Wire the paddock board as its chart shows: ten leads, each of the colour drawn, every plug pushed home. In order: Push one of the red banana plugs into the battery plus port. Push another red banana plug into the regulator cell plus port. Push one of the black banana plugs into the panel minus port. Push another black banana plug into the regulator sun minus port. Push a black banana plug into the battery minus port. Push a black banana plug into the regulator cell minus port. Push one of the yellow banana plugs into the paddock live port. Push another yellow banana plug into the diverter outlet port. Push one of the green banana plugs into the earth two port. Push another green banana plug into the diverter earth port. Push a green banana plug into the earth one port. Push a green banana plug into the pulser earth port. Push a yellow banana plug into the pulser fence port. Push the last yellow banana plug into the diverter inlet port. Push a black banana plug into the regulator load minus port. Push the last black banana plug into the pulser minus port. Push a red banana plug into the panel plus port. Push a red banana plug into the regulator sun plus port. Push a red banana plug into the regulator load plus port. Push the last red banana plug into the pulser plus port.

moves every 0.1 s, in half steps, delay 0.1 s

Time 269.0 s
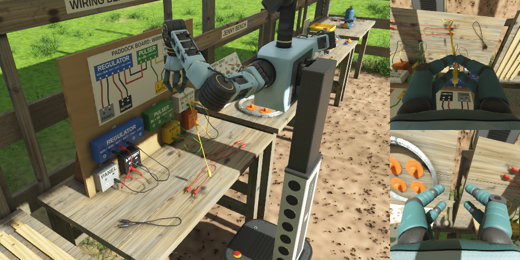C529 R598687702494600502456499410036t519474631i519526631m481526631r481474631e672612679 L480619545500600500447500415000t518508629i519493629m481489631r481512630e512598483

hold
hold
hold
hold
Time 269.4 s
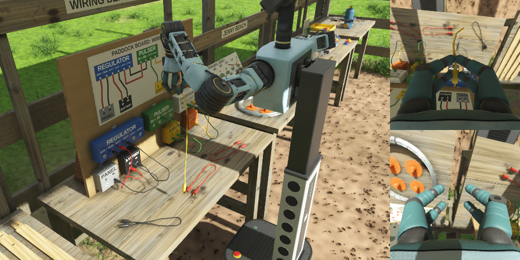C529 R598687702494600502456500410036t519474631i519526631m481526631r481474631e672612679 L479619544500600501447500415000t518508629i519493629m481489631r481512630e511599483

hold
hold
hold
hold
